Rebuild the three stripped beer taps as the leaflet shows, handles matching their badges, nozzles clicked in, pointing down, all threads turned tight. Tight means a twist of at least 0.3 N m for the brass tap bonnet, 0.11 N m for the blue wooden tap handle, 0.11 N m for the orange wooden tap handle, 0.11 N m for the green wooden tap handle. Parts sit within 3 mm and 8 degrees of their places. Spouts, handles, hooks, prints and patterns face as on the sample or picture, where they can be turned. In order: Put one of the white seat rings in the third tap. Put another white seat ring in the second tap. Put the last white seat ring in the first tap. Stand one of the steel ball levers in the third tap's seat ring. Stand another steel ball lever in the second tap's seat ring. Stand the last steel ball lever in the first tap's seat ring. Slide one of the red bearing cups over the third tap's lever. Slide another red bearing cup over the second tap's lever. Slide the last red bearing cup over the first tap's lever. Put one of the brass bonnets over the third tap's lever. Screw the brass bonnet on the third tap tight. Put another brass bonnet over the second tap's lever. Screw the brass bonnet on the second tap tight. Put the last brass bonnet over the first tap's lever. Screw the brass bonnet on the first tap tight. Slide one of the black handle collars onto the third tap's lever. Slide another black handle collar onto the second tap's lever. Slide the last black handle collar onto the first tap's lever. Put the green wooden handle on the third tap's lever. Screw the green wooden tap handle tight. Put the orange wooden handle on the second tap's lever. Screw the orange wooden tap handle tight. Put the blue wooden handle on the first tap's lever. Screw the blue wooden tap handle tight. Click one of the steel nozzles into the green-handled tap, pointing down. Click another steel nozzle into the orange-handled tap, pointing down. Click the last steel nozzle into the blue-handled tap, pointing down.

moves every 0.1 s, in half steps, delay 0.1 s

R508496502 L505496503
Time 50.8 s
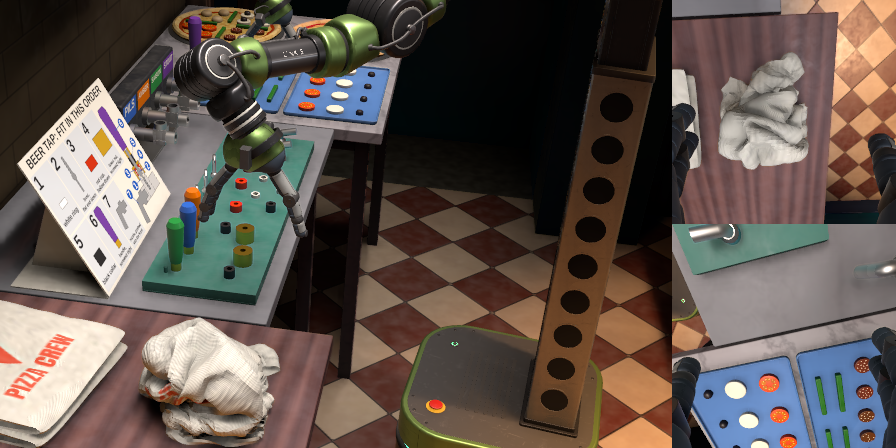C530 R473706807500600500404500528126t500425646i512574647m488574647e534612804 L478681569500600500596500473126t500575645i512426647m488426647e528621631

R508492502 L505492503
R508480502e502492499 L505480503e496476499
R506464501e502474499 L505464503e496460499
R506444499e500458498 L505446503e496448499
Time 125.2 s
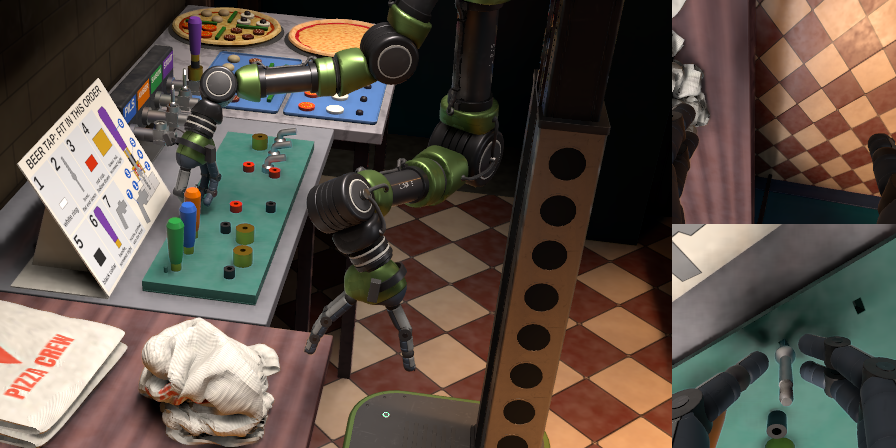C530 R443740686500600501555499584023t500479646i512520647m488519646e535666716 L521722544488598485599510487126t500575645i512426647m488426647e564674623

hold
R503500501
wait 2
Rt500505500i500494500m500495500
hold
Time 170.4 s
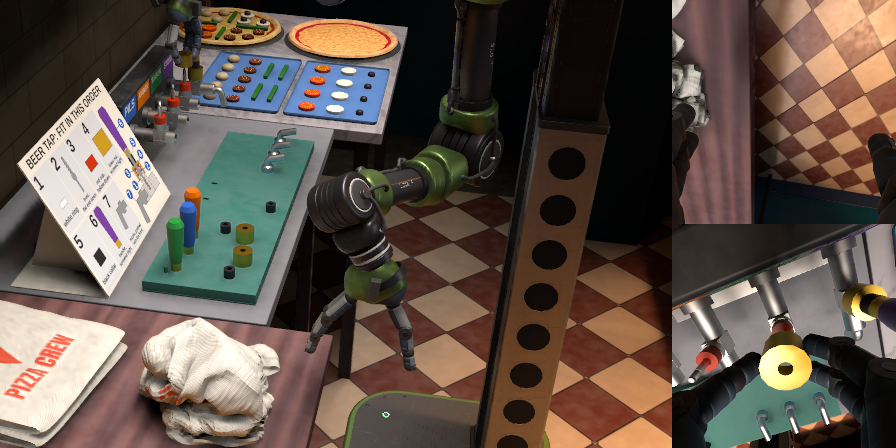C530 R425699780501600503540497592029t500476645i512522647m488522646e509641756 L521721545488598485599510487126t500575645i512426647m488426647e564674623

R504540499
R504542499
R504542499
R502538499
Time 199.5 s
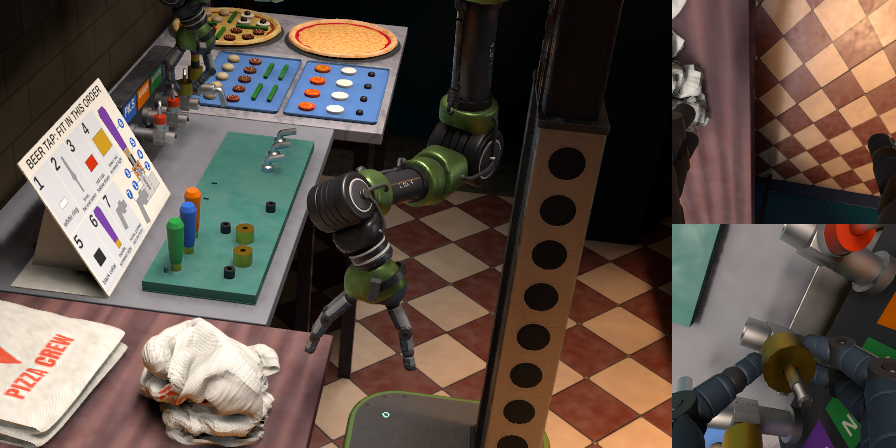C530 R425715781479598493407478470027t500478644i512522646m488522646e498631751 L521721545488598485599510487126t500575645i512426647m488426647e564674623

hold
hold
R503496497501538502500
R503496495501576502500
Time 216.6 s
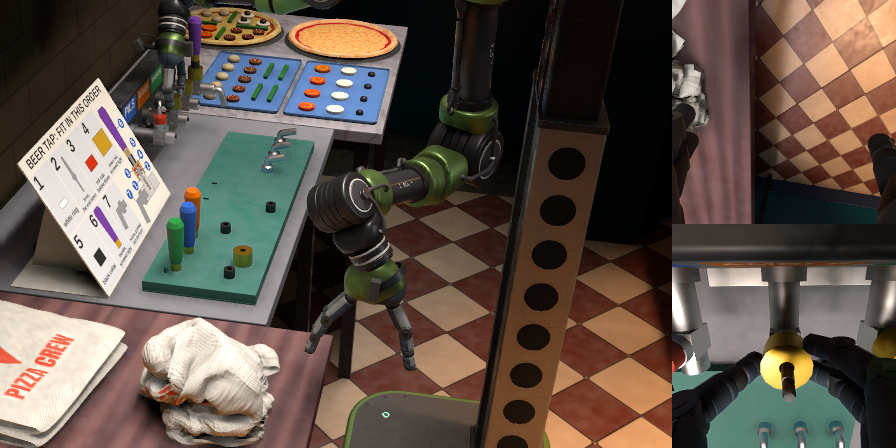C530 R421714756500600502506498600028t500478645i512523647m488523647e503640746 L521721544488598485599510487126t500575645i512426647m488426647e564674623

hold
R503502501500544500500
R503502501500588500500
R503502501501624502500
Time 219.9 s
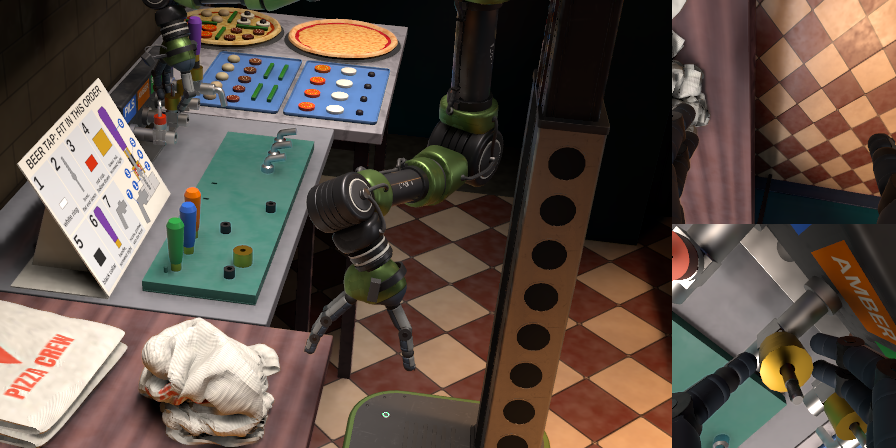C530 R422714757485598510418482555040t500471646i512528647m488528647e497633741 L521721545488598485599510487126t500575645i512426647m488426647e564674623

R505498503499364498500
R503496503499364498500
R505496503499364498500
R503496503500366500500
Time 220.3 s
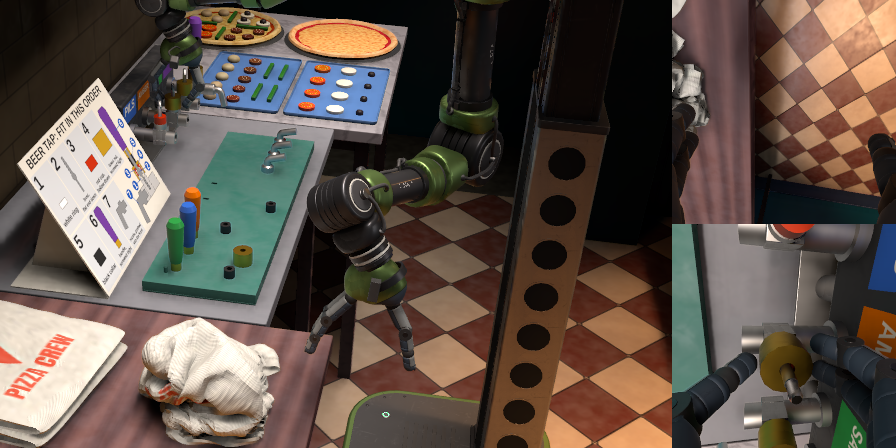C530 R421714757483598496404482479040t500471646i512528647m488528647e496633739 L521721545488598485599510487126t500575645i512426647m488426647e564674623

R503498503500366500500
R501498504500366500500
R501500502502364499500
R500500500503364501500
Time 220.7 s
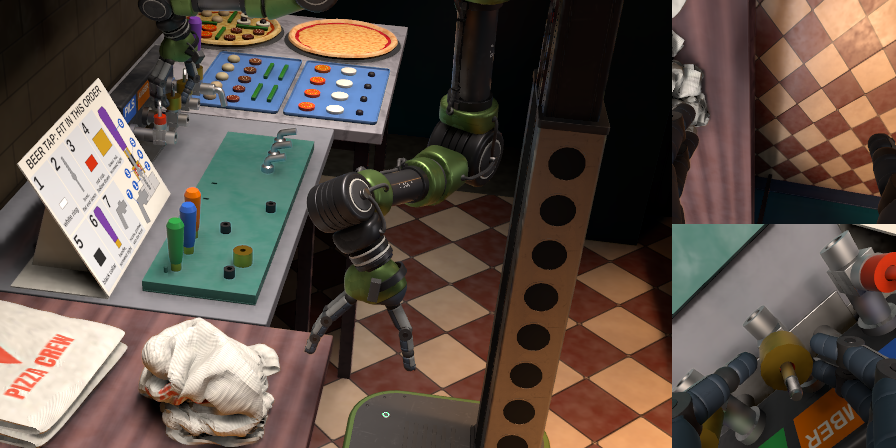C530 R421714757491598485448482416040t500471646i512528647m488528647e501640736 L521721545488598485599510487126t500575645i512426647m488426647e564674623

R500500500501364502500
R500498500500366500500
R500498500500366500500
R500498500501366502500
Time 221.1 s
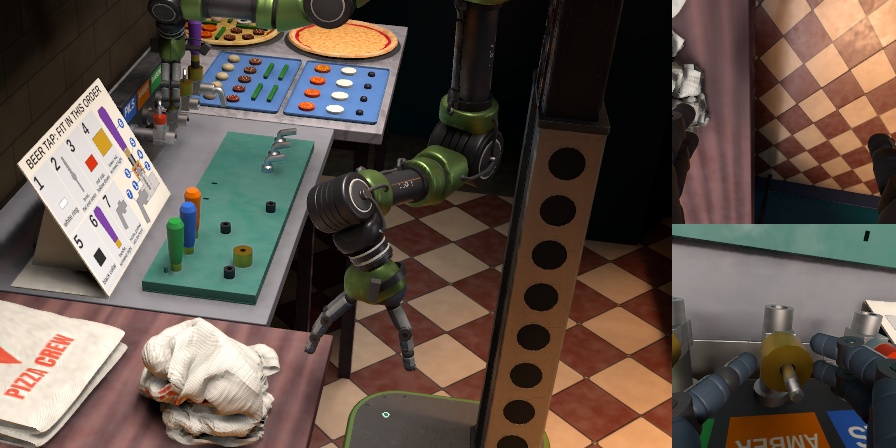C530 R421714757505598483525482405040t500471646i512528647m488528647e508647735 L521721545488598485599510487126t500575645i512426647m488426647e564674623

R500498500501372502500
R500498500501410502500
hold
R503500501501486502500
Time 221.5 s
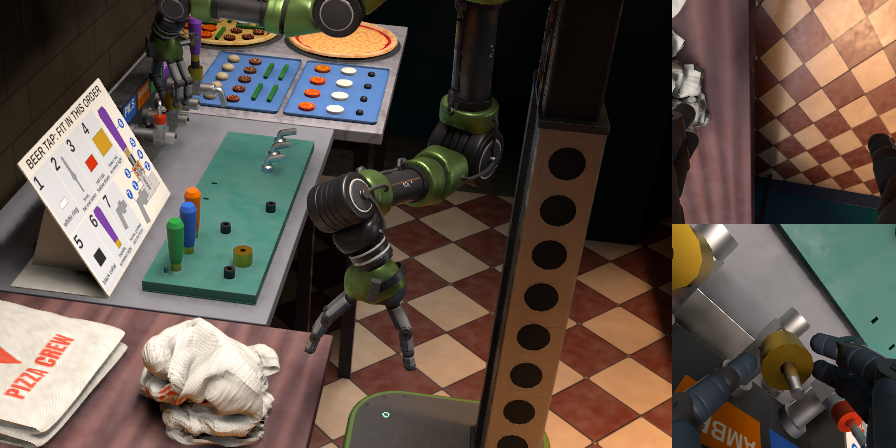C530 R421714757513598489574482435040t500471646i512528647m488528647e511651735 L521721545488598485599510487126t500575645i512426647m488426647e564674623

hold
hold
R503498501500502500500t500505500i500496500m500495500
Ri500495500
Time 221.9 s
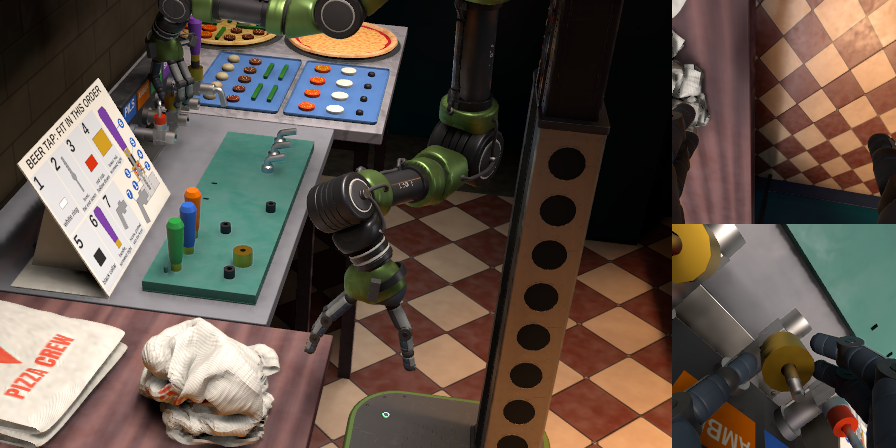C530 R421714757513599489575483436039t500471646i512528647m488528647e512651735 L521721545488598485599510487126t500575645i512426647m488426647e564674623

R502498499500504500500t500505500i500495500m500495500
Rt500505500i500495500m500495500
Rt500501500i500495500m500499500
R502498499500510500500t500504499i500498499m500497499
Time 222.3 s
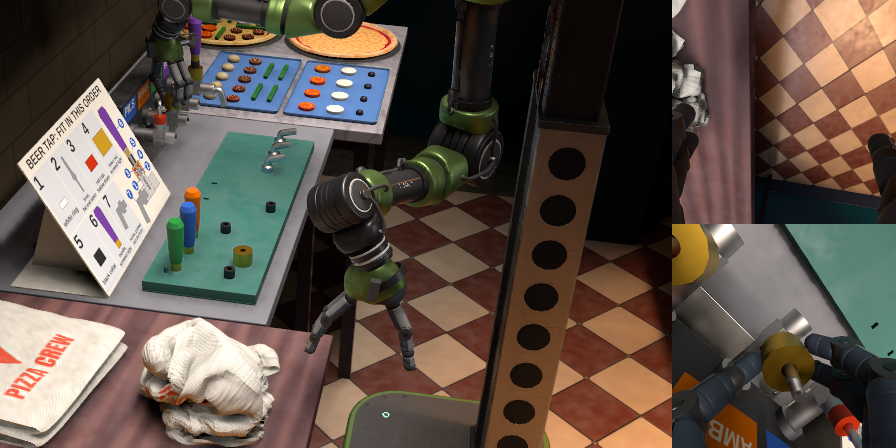C530 R421714757513599489573483434031t500475646i512523647m488523647e512651735 L521721545488598485599510487126t500575645i512426647m488426647e564674623

R504498501500548500500t500509497i500494498m500493498
R505498503500590500500t500515494i500490496m500489496
R507498502500622500500t500514495i500491497m500490497
R506498500500632500500i500490497m500490497
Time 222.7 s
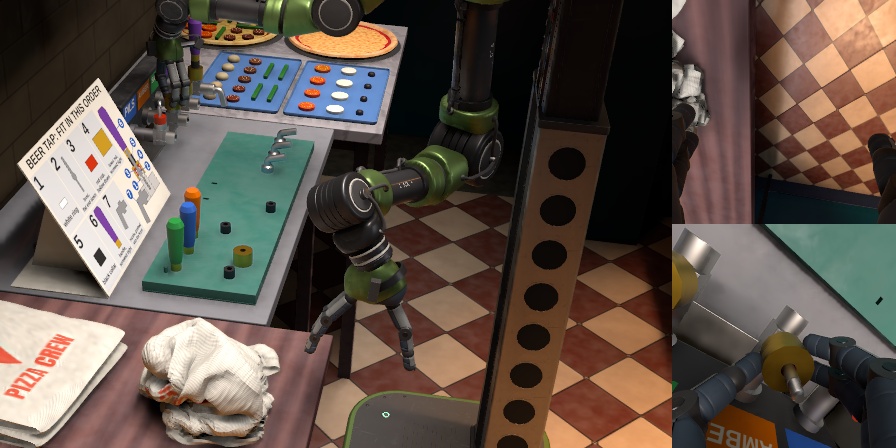C530 R421714757507598484540482410028t500477645i512522646m488522646e509649735 L521721545488598485599510487126t500575645i512426647m488426647e564674623

R508496499500636500500t500514496
R508498498500636500500
R508498498499636498500t500515495i500489497m500489497
R505496496499636498500
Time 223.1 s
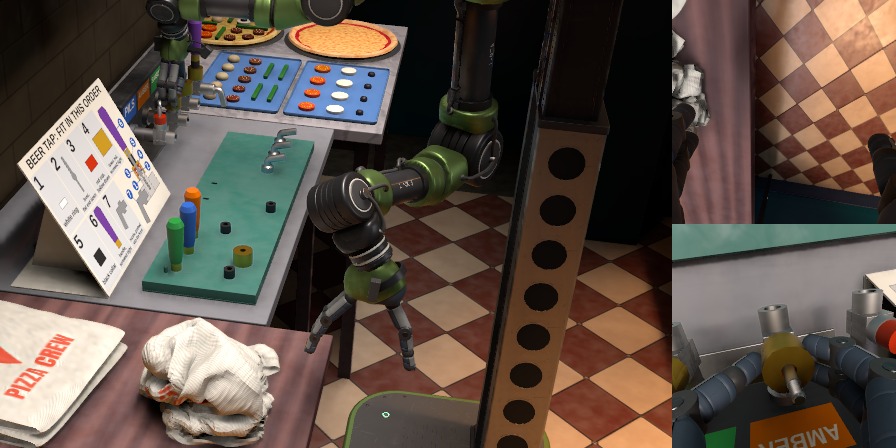C530 R422714757493598484463482409028t500477645i512522646m488522646e503643735 L521721545488598485599510487126t500575645i512426647m488426647e564674623

R505496496499636498500
R505496496500636500500
R504496494500636500500
R504498494500636500500
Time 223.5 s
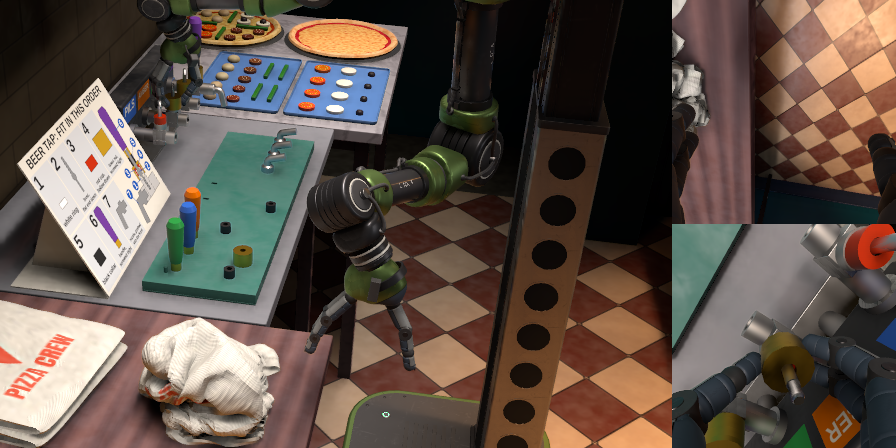C530 R422714757483598494408482464028t500477645i512522646m488522646e498635738 L521721545488598485599510487126t500575645i512426647m488426647e564674623

R503498495499636498500
R503496495498636501500
R501496496498636501500
R501498496498636501500
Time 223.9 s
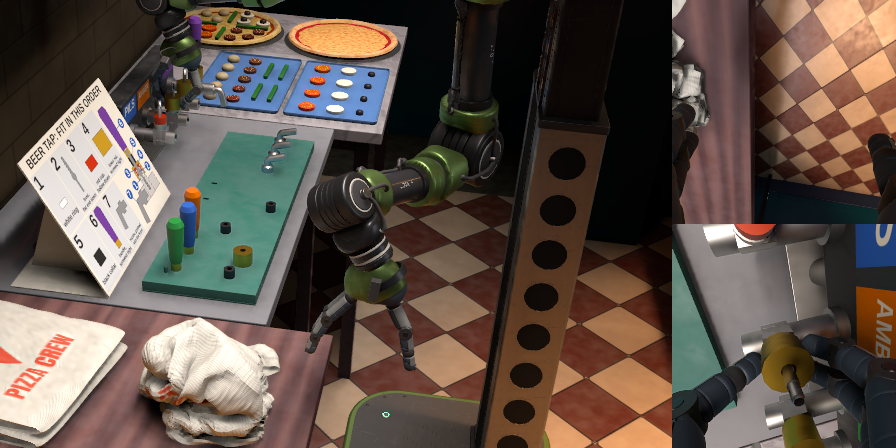C530 R422714757484598508411482542028t500477645i512522646m488522646e496632741 L521721545488598485599510487126t500575645i512426647m488426647e564674623

R499498496498636501500
R499498496500636500500
R499496498500636500500
R497498499500636500500
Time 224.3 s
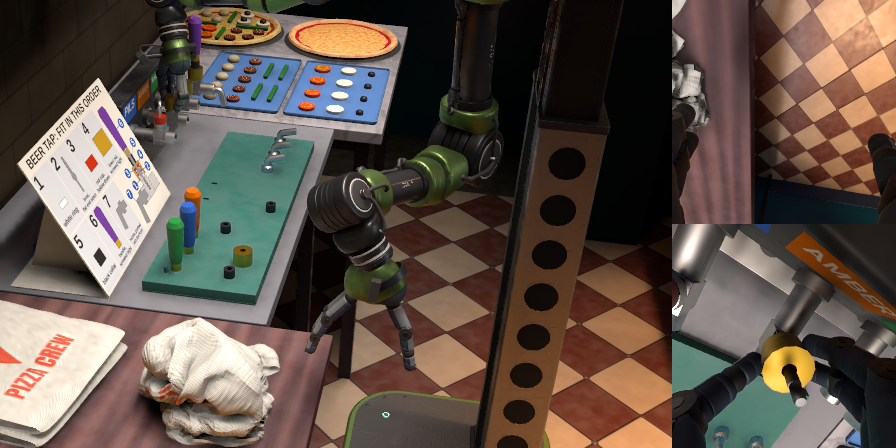C530 R422714756495598517469482593028t500477645i512522646m488522647e501638742 L521721545488598485599510487126t500575645i512426647m488426647e564674623

R498498501501636502500
R498498501501630502500
R500496500499592503500
hold
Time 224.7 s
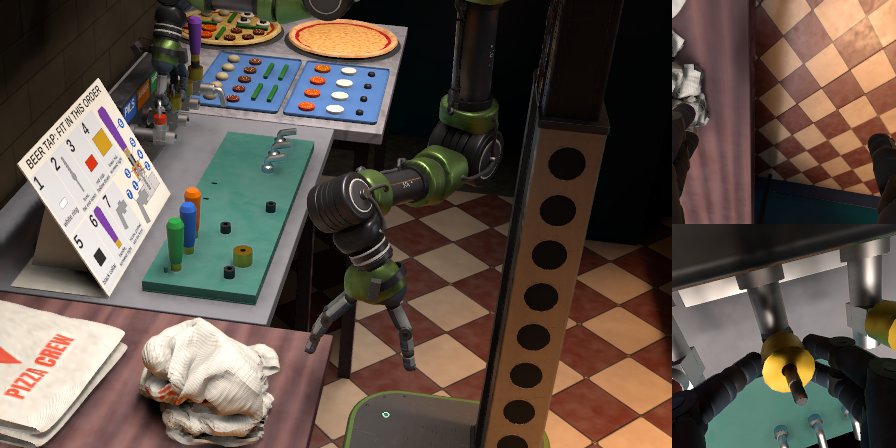C530 R421715756508598516541482590028t500477645i512522646m488522647e507645741 L521721544488598485599510487126t500575645i512426647m488426647e564674623

hold
hold
hold
hold
hold
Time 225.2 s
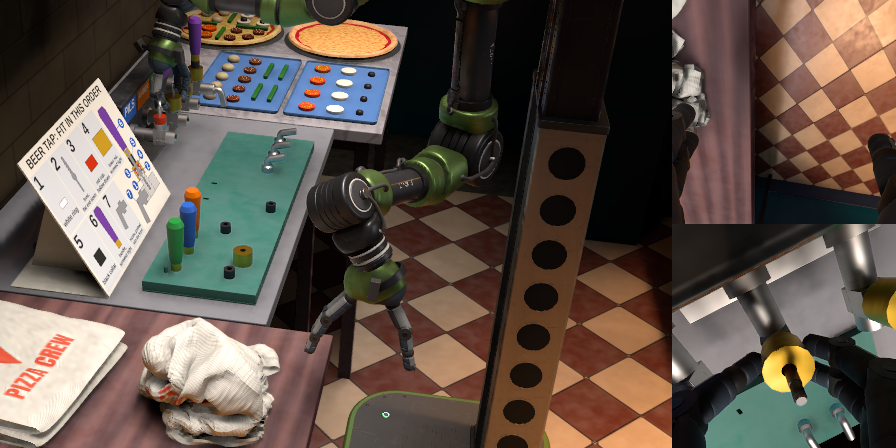C530 R421715756508599515546483587028t500477645i512522646m488522647e508646741 L521721545488598485599510487126t500575645i512426647m488426647e564674623

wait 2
Rt500507498i500494498m500494498
Rt500501500i500499500m500499500
R504494501500498500500t500498500i500502500m500502500
R504496501500490500500t500497500i500503500m500503500
R504496501500452500500t500497500i500504500m500504500
R506498498500410500500
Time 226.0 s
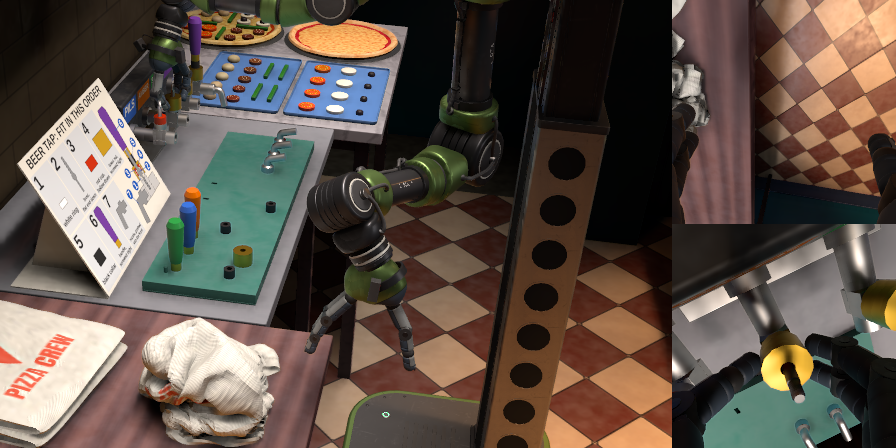C530 R421714756507599516539483590035t500473645i512525647m488525647e507646741 L521721545488598485599510487126t500575645i512426647m488426647e564674623

R506498498500378500500t500498500
R506498498500368500500
R506498500500366500500i500501500m500501500
R506498500500364500500m500501500
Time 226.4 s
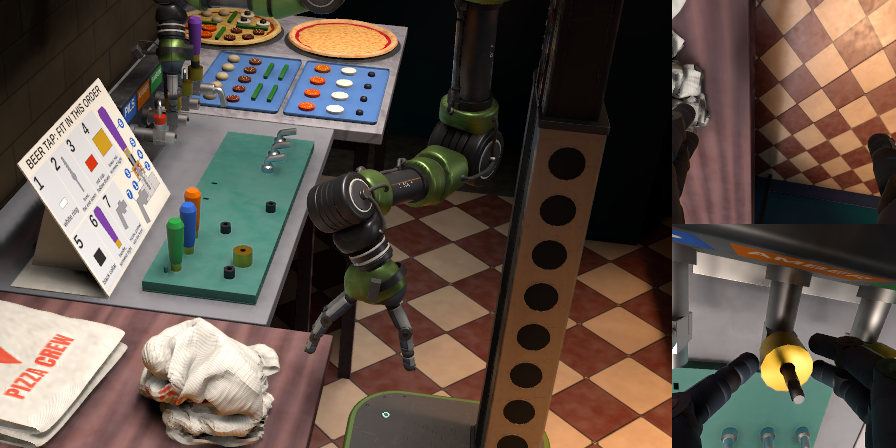C530 R421714757494598517467482593038t500472645i512527647m488527647e501639742 L521721545488598485599510487126t500575645i512426647m488426647e564674623

R507498502499364498500
R507496502499364498500
R507496502499364498500t500499500
R506496500500364500500
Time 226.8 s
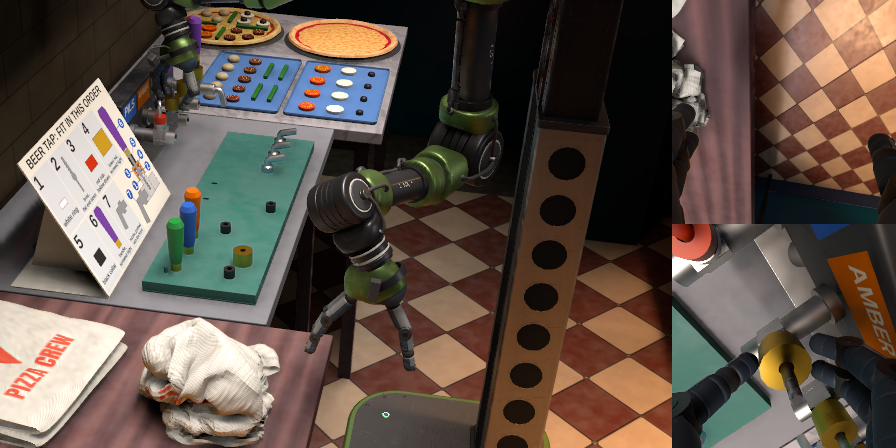C530 R422714757484598507410482540039t500471645i512528647m488528647e496632741 L521721545488598485599510487126t500575645i512426647m488426647e564674623

R505498503500364500500
R503498503500364500500
R503498503502364499500
R503498501502364499500
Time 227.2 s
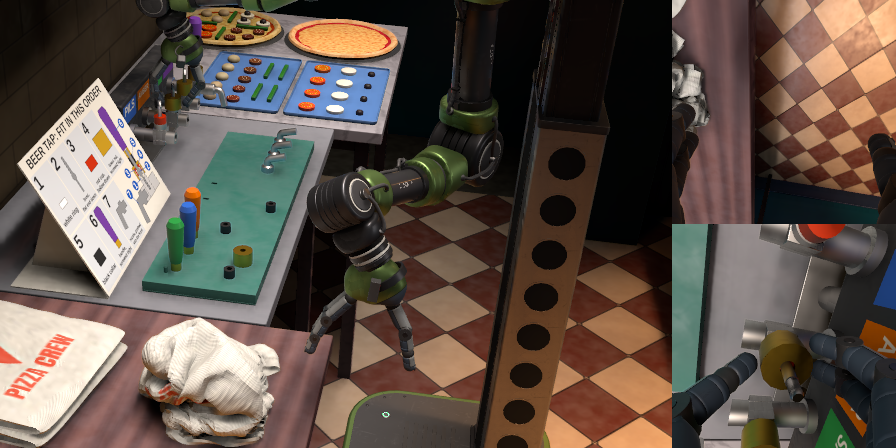C530 R422714757483598493409482462040t500471645i512528647m488528647e497635738 L521721545488598485599510487126t500575645i512426647m488426647e564674623

R503498501502364499500
R501498502502364499500
R501498502502364499500
R501498502500364500500
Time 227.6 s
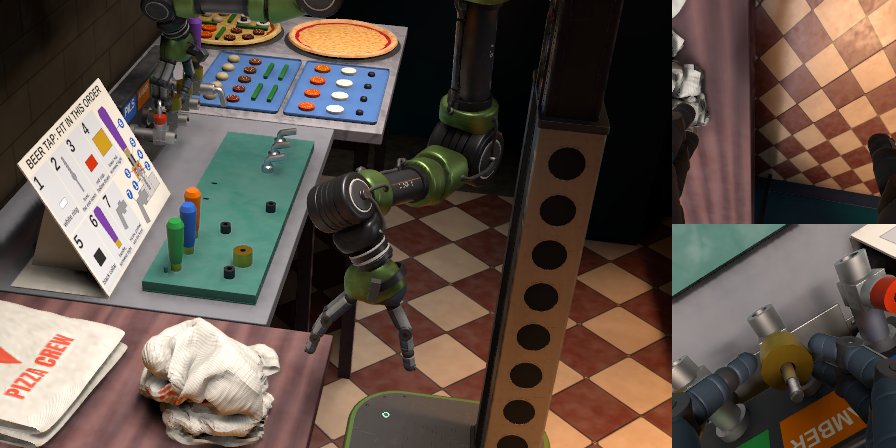C530 R421714757494598484465482408040t500471645i512528647m488528647e503643735 L521721545488598485599510487126t500575645i512426647m488426647e564674623

R500498500500364500500
R500498500500364500500
R499498498501364502500
R500498500501370502500
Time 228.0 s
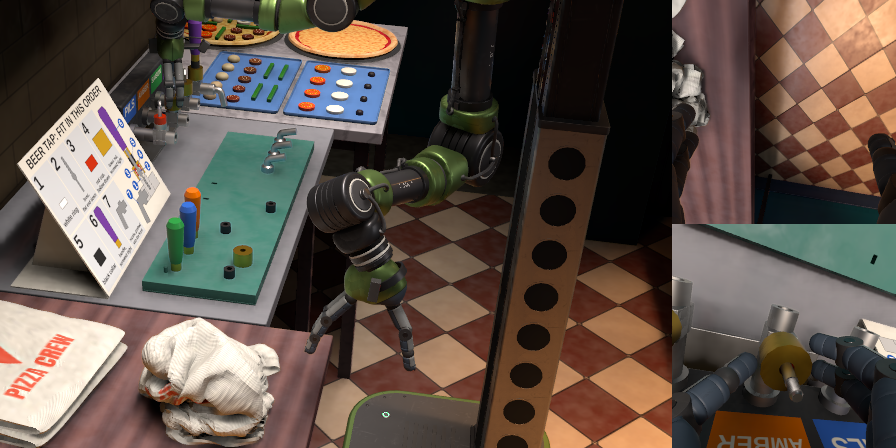C530 R421714757508598484543482412040t500471645i512528647m488528647e509649735 L521721545488598485599510487126t500575645i512426647m488426647e564674623

R500500500501408502500
hold
hold
R503498501
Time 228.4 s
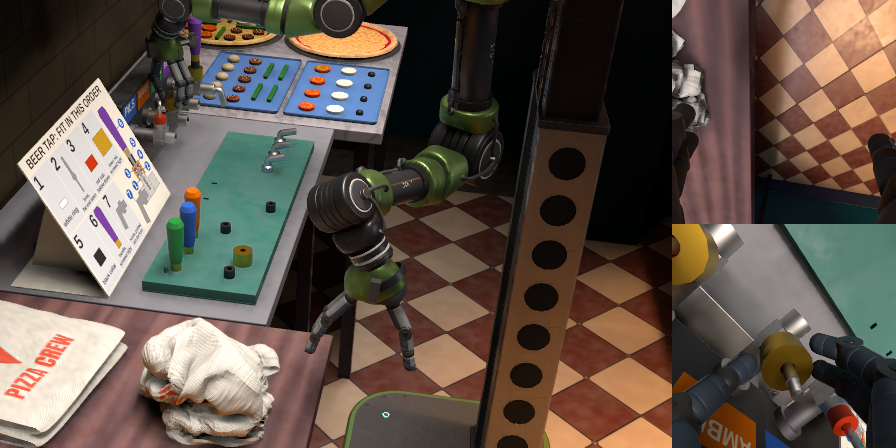C530 R421714757513598488574482436040t500471645i512528647m488528647e512651735 L521721545488598485599510487126t500575645i512426647m488426647e564674623

hold
Rt500504500i500496500m500495500
Ri500495500
Rt500505500i500495500m500495500
R502498499500502500500t500504500i500495500m500494500
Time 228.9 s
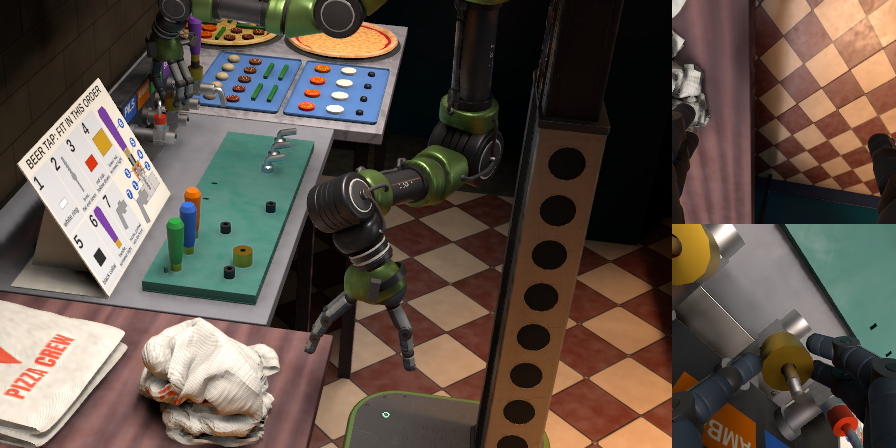C530 R421714757513598488574482435033t500474645i512524647m488524647e512651735 L521721545488598485599510487126t500575645i512426647m488426647e564674623

Rt500500501i500499500m500499500
R502498499500504500500t500505498i500496498m500495498
R503498501500510500500t500511496i500492497m500491497
R504500501500548500500t500516494i500488496m500487496
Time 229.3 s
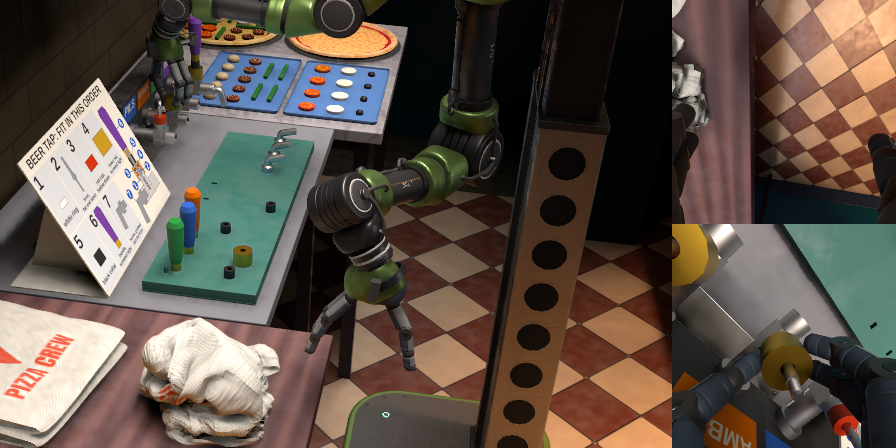C530 R421714757513598488573482434031t500475645i512523646m488523647e512651735 L521721545488598485599510487126t500575645i512426647m488426647e564674623

R504498501500590500500i500489497
R507498502500622500500
R507498502502632499500t500514496
R506498500502636499500
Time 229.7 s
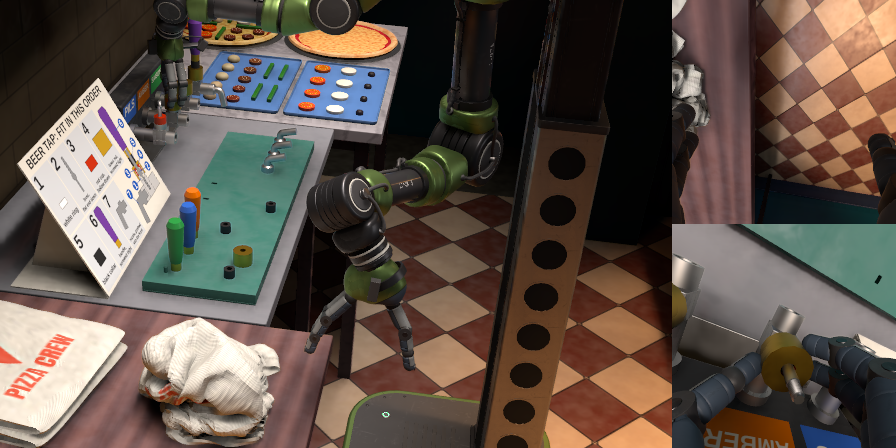C530 R421714757504598482522482404029t500476645i512522646m488523647e508648735 L521721545488598485599510487126t500575645i512426647m488426647e564674623

R506498500502636499500
R506498498500636500500
R506498498500636500500
R506498498500636500500
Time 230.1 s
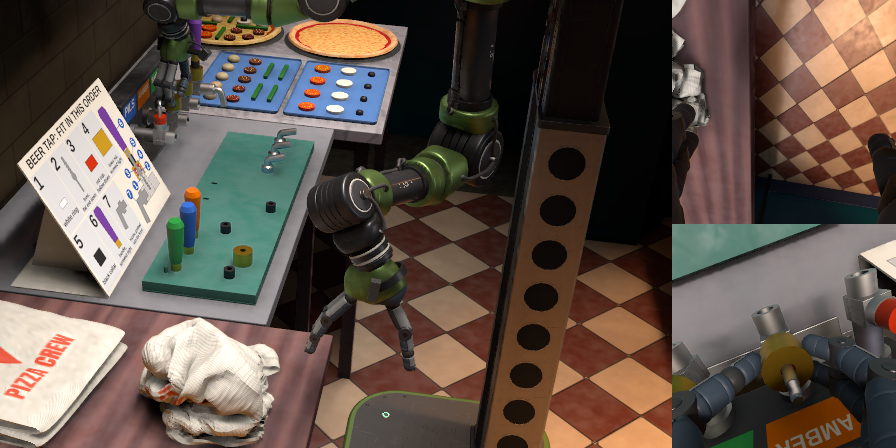C530 R422714757490598485445482418029t500476645i512522646m488523647e502641736 L521721545488598485599510487126t500575645i512426647m488426647e564674623

R506498498499636498500
R505498496499636498500
R505498496499636498500
R503498497500636500500
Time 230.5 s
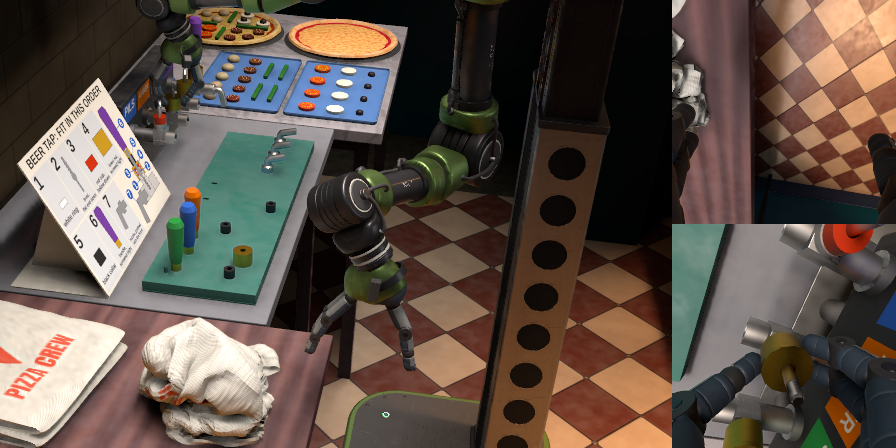C530 R422714757483598497403483484029t500476645i512522646m488523647e496633739 L521721545488598485599510487126t500575645i512426647m488426647e564674623

R503498497500636500500
R503498497500636500500
R501498497500636500500
R501498497498636501500
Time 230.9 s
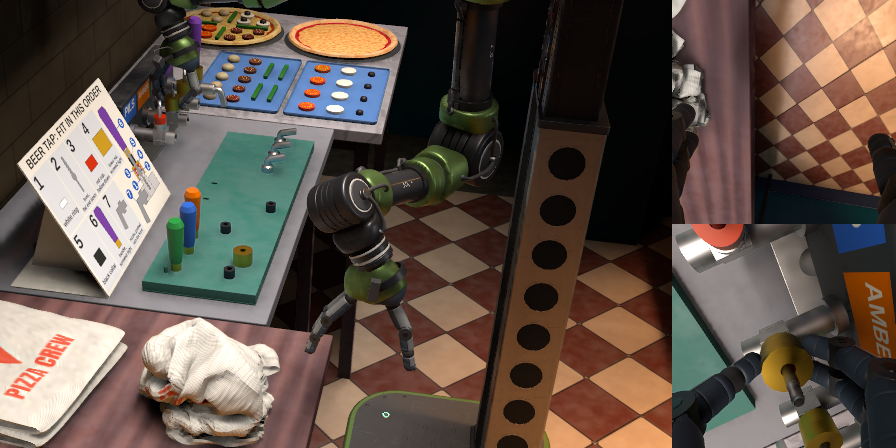C530 R422714756486598511421482559029t500476645i512522646m488523647e497633741 L521721545488598485599510487126t500575645i512426647m488426647e564674623

R501498497498636501500
R499498498498636501500
R500498500500636500500
R500498500500636500500
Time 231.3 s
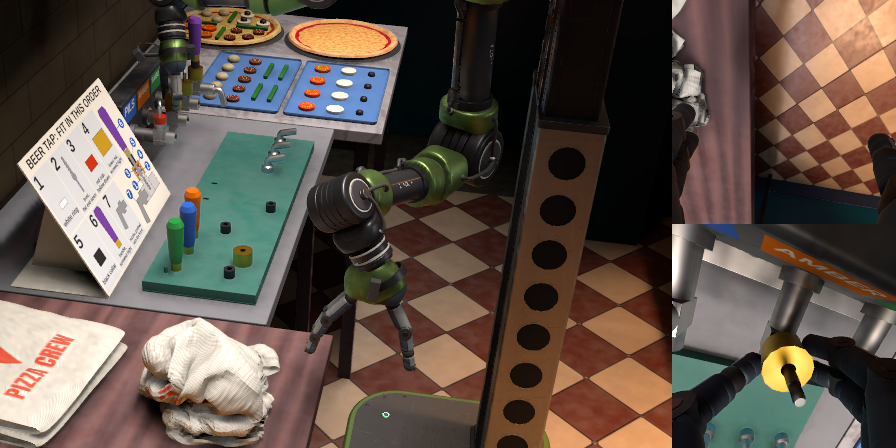C530 R421714756498598517488483598029t500476645i512522646m488523647e503640742 L521721545488598485599510487126t500575645i512426647m488426647e564674623

R500498500501630502500
R502498499499592503500
R502498499
R504498499500514500500
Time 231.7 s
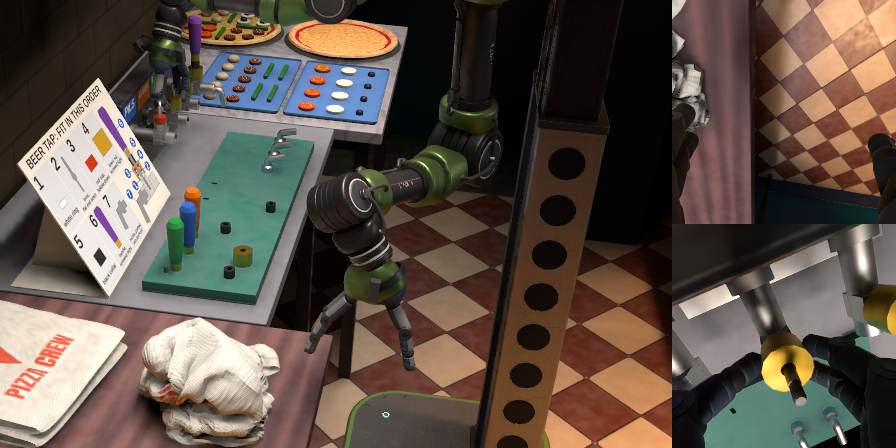C530 R421714756508599515546483587029t500476645i512522646m488523647e508646741 L521721545488598485599510487126t500575645i512426647m488426647e564674623

hold
hold
Rt500510497i500492498m500490497
R504498499500498500500t500503499i500497499m500497499
Rt500499500i500501500m500501500
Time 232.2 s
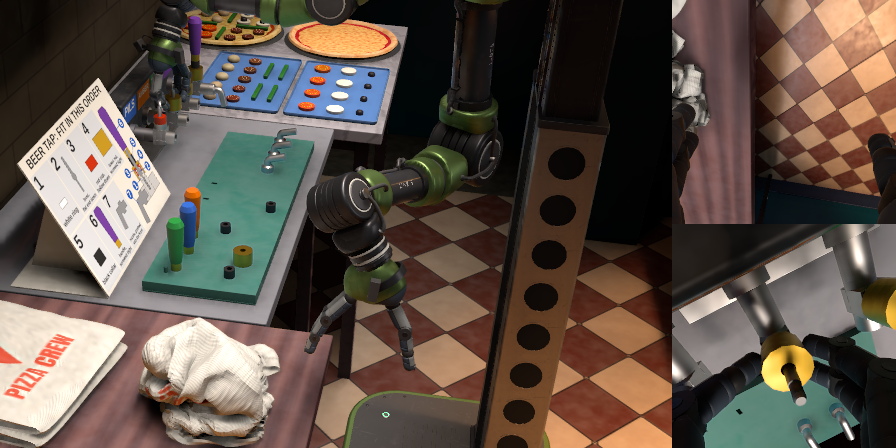C530 R421714756508599515546483587030t500476645i512522646m488523647e508646741 L521721545488598485599510487126t500575645i512426647m488426647e564674623

R504498499500490500500t500498500i500502500m500502500
R504498499500452500500t500497500i500503500m500503500
R506498500500410500500t500497500m500503500
R506498500500378500500i500502500
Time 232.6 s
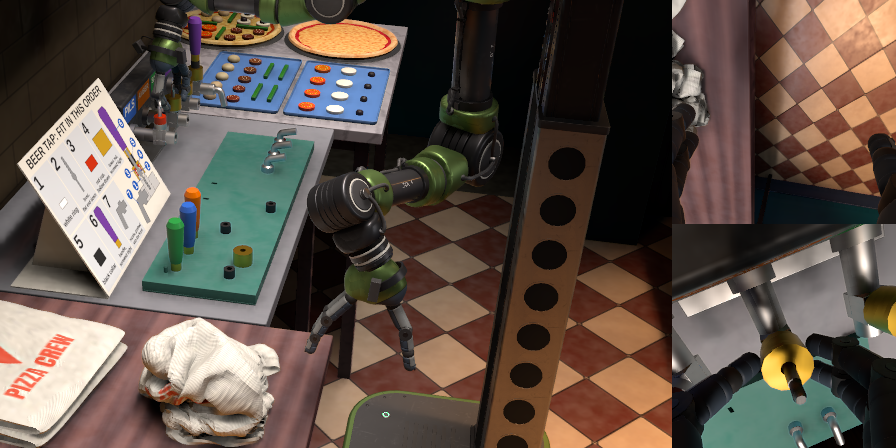C530 R421715756505598517525483595036t500473645i512526646m488526647e506644741 L521721545488598485599510487126t500575645i512426647m488426647e564674623

R506496500500368500500t500499500i500502500m500503500
R506496500500364500500m500502500
R506496500500364500500m500501500
R506498500499364498500t500499501i500501500
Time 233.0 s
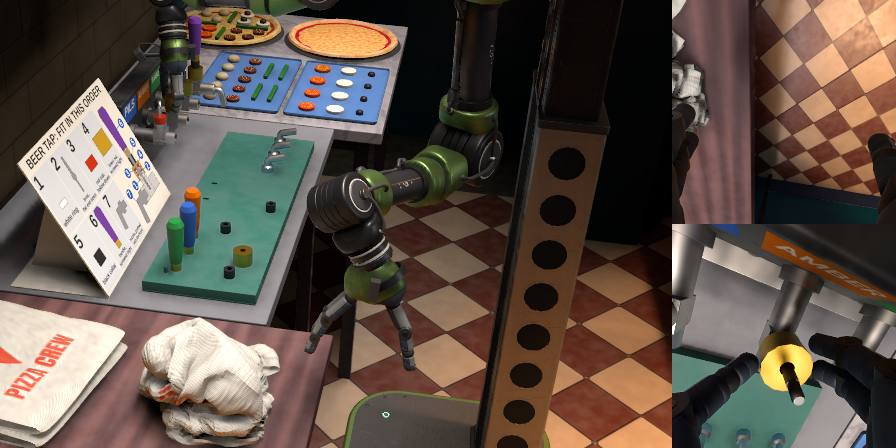C530 R422714757491598516449482584039t500472645i512527646m488528647e500637742 L521721545488598485599510487126t500575645i512426647m488426647e564674623

R506498500499364498500
R505496503499364498500
R505496503499364498500
R505496503499364498500
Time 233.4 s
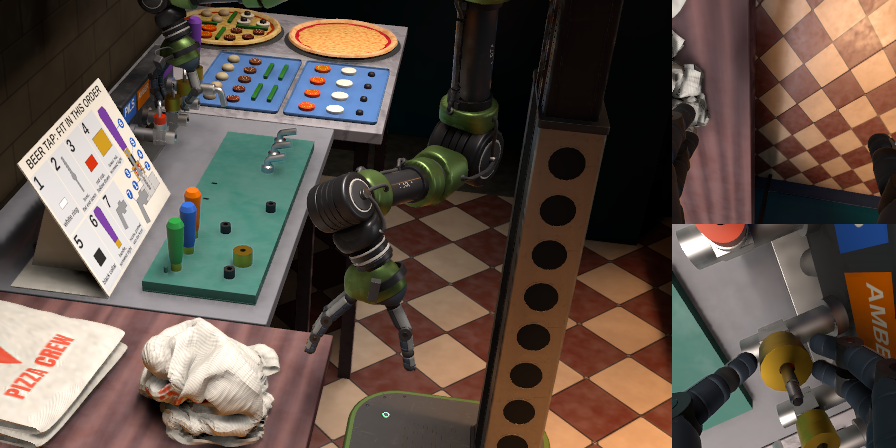C530 R422715757483598504404482521040t500471646i512528646m488528647e495631740 L521721545488598485599510487126t500575645i512426647m488426647e564674623

R505496503500364500500
R505498503500364500500
R503498503500364500500
R501498502500364500500
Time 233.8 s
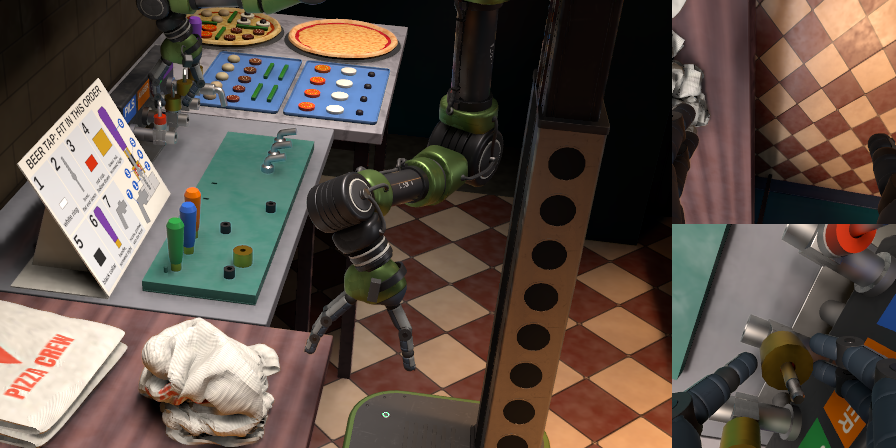C530 R422714757485598490419482445040t500471646i512528646m488528647e499637737 L521721545488598485599510487126t500575645i512426647m488426647e564674623

R501498502502364499500
R501500502502364499500
R500500500502364499500
R500498500500364500500
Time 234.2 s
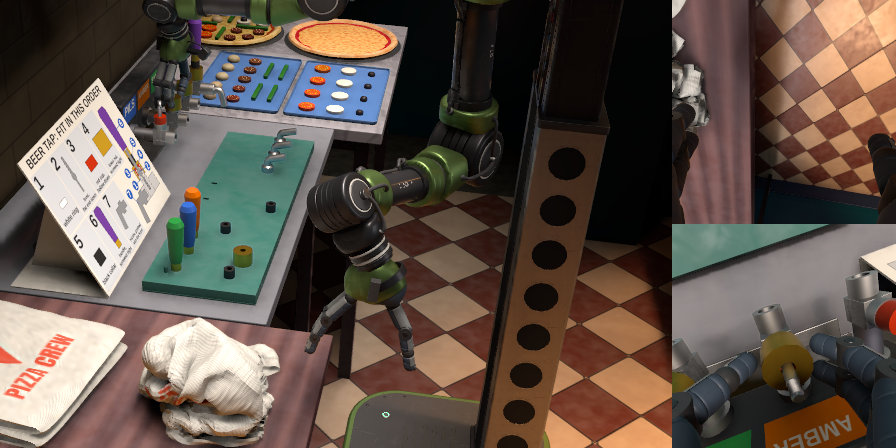C530 R421714757498598483484482403040t500471646i512528646m488528647e505644735 L521721545488598485599510487126t500575645i512426647m488426647e564674623

R500498500501364502500
R500498500501364502500
R500500500501370502500
R500498500501408502500
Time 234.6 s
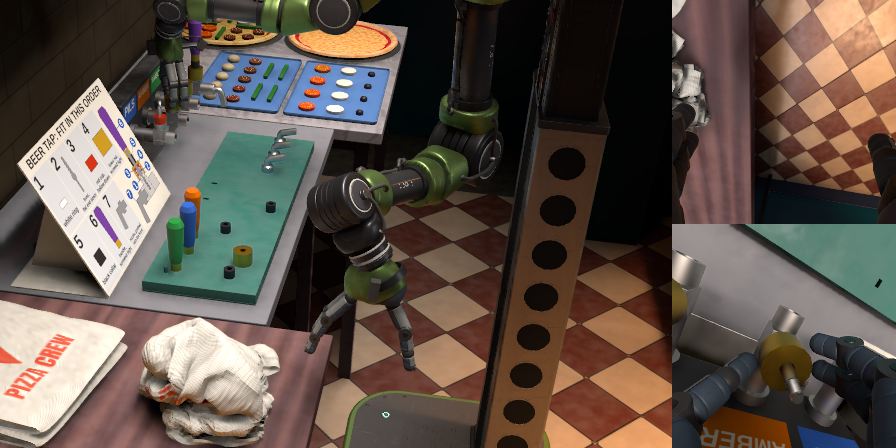C530 R421714757511598486560482422040t500471646i512528646m488528647e511650735 L521721545488598485599510487126t500575645i512426647m488426647e564674623

hold
hold
R503498501500498500500
hold
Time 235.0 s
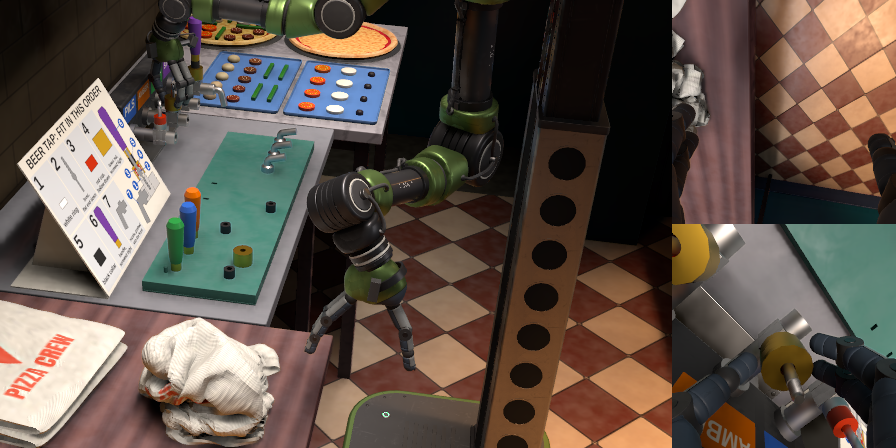C530 R421714757513599489575483436040t500471646i512528646m488528647e512651735 L521721545488598485599510487126t500575645i512426647m488426647e564674623

hold
Rt500505500i500496500m500495500
R502498499500502500500t500506500i500495500m500494500
R502498499500504500500
Rt500506500i500495500m500494500
Rt500501500i500495500m500499500
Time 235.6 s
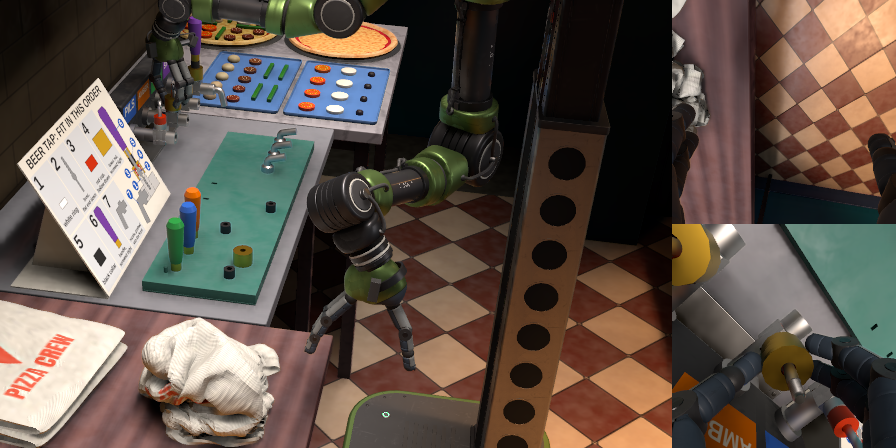C530 R421714757513599489574483435032t500475646i512524647m488524647e512651735 L521721545488598485599510487126t500575645i512426647m488426647e564674623

R504500499500510500500t500504499i500498500m500496499
R504500501500548500500t500510496i500494498m500492497
R506500500500590500500t500516494i500490497m500488496
R507500502500622500500t500517494i500489496m500488496
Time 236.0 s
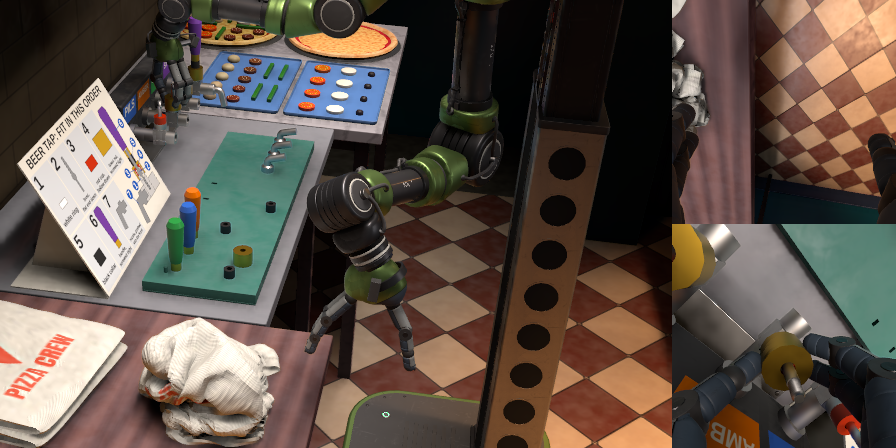C530 R421714757511598487563483424029t500476646i512522647m488523647e510650735 L521721545488598485599510487126t500575645i512426647m488426647e564674623

R507498502500632500500
R508498499500636500500t500515495
R508498499500636500500
R506498498502636499500i500490497
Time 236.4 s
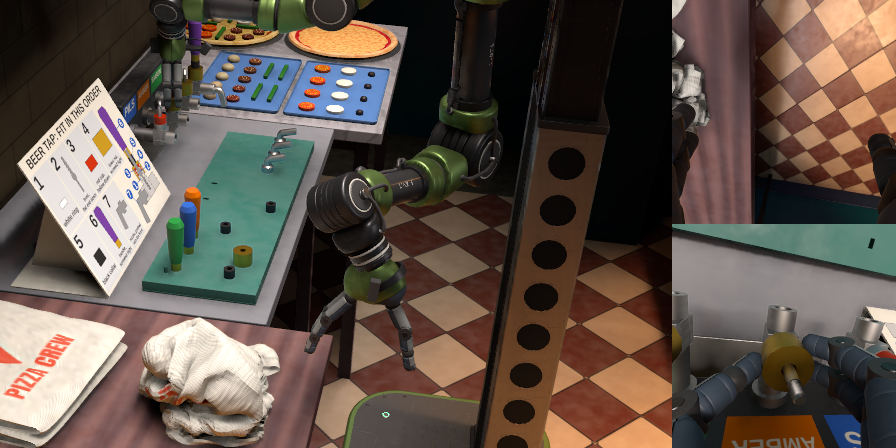C530 R422714757498598482492482402028t500477645i512522646m488522647e505645735 L521721545488598485599510487126t500575645i512426647m488426647e564674623

R506498498501636497500
R505498496499636498500
R505498496500636500500
R505498496500636500500
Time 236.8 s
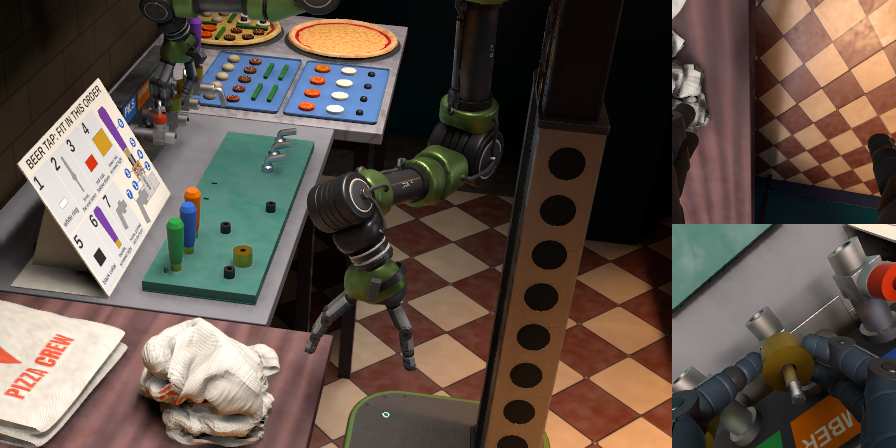C530 R422715757486598489423483439028t500477645i512522646m488522646e498636737 L521721545488598485599510487126t500575645i512426647m488426647e564674623

R505498496500636500500
R503498497500636500500
R503498497500636500500
R501498497500636500500
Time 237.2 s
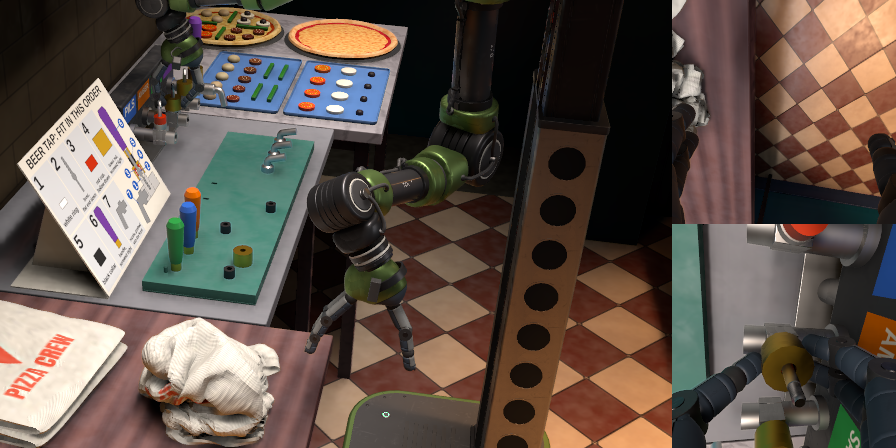C530 R422715757483598503402482513028t500477645i512522646m488522646e496632740 L521721545488598485599510487126t500575645i512426647m488426647e564674623

R501498497498636501500
R499498498498636501500
R499498498498636501500
R499498498500636500500
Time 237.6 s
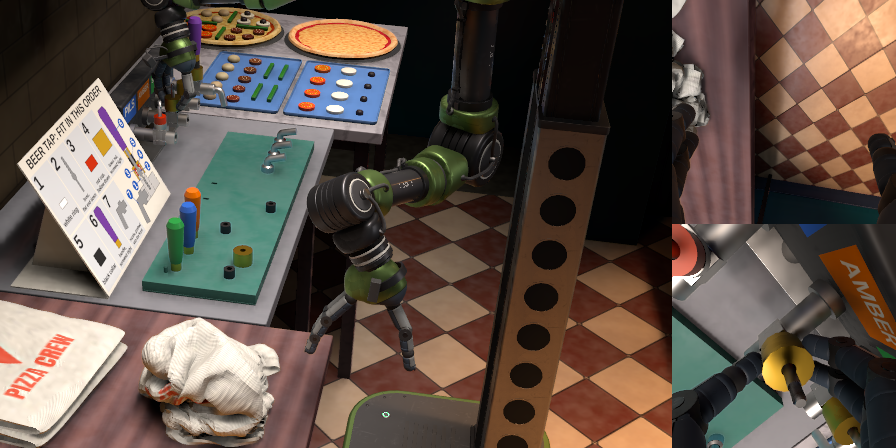C530 R422715756490598514442483580028t500477645i512522646m488522646e499636742 L521721544488598485599510487126t500575645i512426647m488426647e564674623

R500498500501636502500
R500498500501636502500
R500498500499630503500
R500498500498592501500
